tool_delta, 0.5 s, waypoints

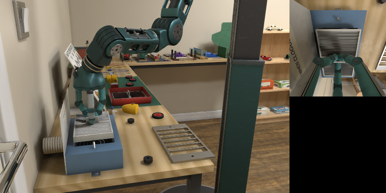R -164 294 717, 0 100 0, 95 1 -30, 2, tips 0 -7 152, 6 4 152, -12 7 152. Base. Camera 401, 0 30 95, 100 0 0

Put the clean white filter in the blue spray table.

R499501527500500499498t500512494i485492490m517490490 B500500500
